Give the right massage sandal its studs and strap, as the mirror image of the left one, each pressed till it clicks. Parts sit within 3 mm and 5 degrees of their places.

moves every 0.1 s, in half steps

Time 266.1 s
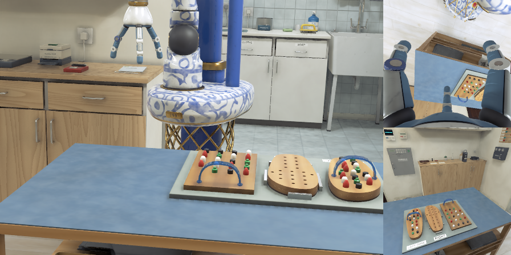C514 R459548697500600500594500465142t500418647i571541647m429541647e489458767

hold
B501503501
B505510504
B511520509
B516530513
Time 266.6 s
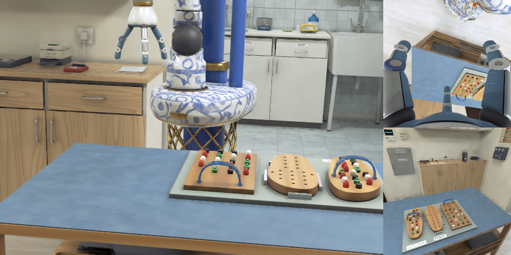C514 R465548691500600500594500466142t500418647i571541647m429541647e492457763

B520539517
B524547520
B527553523
B529558524
B530561525
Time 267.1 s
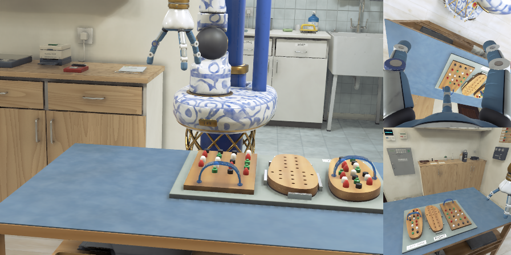C514 R493548667500600500596500474142t500418647i571541647m429541647e513458742

B531562526
B530561526
B529557525
B527553523
B524547520
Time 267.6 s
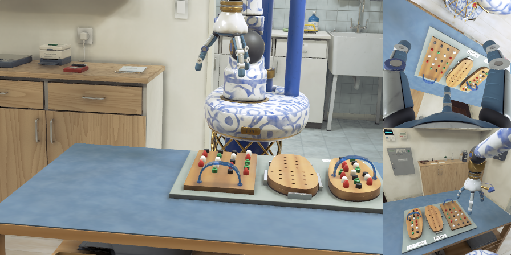C514 R528548643500600501598500483142t500418647i571541647m429541647e541458719

B520539516
B515530513
B510520509
B505510505
hold
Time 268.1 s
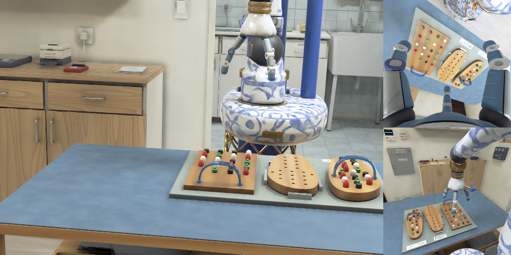C514 R542548634500600501599500486142t500418647i571541647m429541647e555458709

hold
hold
hold
R497506487500494500500t500504500i497498500m503498500
R494514471500490500500t500509500i492495500m508495500
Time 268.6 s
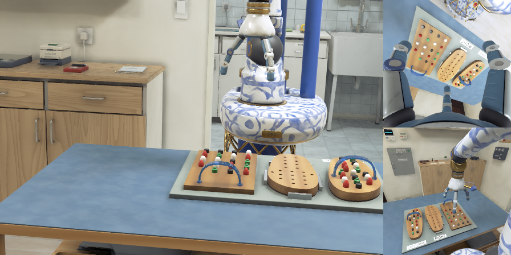C514 R541549633500600500599500489142t500421647i569540647m431540647e555458708

R490528448500488500500t500512500i490494500m510494500
R486536431500488500500t500510500i491495500m509495500
R481542419500488500500t500507500i491495500m509495500
R482544413498486501500t500505500i491495500m509495500
R482546413497486500500t500505500i491495500m509495500
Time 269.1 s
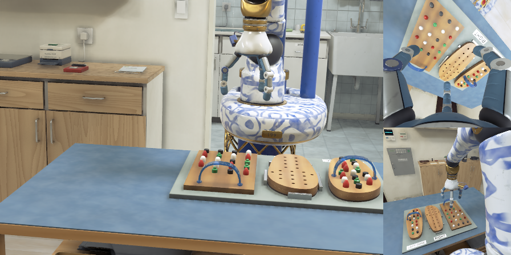C514 R537559613500600501600500500110t500435647i554531647m446531647e558463686

R482546413497488500500t500506500i491495500m509495500
R482546413497488500500t500507500i491495500m509495500
R484548416497488500500t500508500i491495500m509495500
R485552426497488500500t500508500i490494500m510494500
R486556441498486501500t500508500i490494500m510494500
